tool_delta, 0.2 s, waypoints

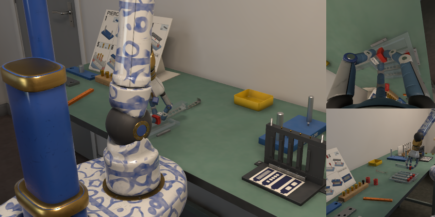R -48 598 1326, 15 97 19, -95 8 31, 25, tips 0 -22 147, 13 8 148, -21 12 148. Base. Camera 663, -2 40 92, 100 4 0

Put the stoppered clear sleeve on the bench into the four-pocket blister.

R529529499500499501485t500513494i487491492m514491494 B500500500
